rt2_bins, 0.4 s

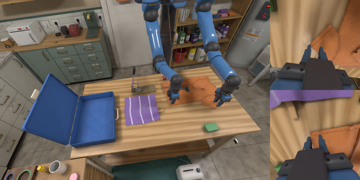R 635 -169 43, 0 0 -100, -100 0 0, 26. L 717 140 44, 0 0 -100, -100 1 0, 28. Base. Camera 1157 -458 837, -66 2 -75, 13 99 -8

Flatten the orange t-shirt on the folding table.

0 128 128 110 128 128 128 185 128 128 110 128 128 128 178 128 128 128
